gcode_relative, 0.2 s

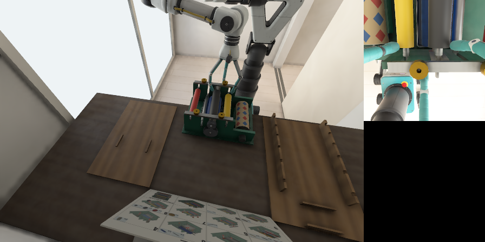R 379 -187 113, 15 -1 -99, -50 -86 -7, 64, tips 0 -52 199, 47 25 198, -9 5 197. Base. Camera 1041 -221 644, -61 -17 -77, -22 97 -4

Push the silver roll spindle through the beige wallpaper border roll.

G91 G1 X2.2 Y-0.3 Z0.7 A0.1 B-0.2 C0.0 S71.5
M100 (index) -0.9 0.3 0.3
